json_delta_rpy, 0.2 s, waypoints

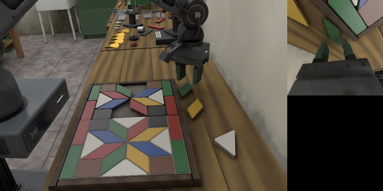R 586 153 34, 0 0 -100, -86 52 0, 42. Camera 541 -528 365, -12 86 -50, 99 10 -6

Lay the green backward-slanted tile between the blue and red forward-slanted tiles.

{"arm": {"position": {"x": 1.4, "y": 0.7, "z": -9.1}, "rotation": {"roll": 0.0, "pitch": -0.1, "yaw": 0.0}}}
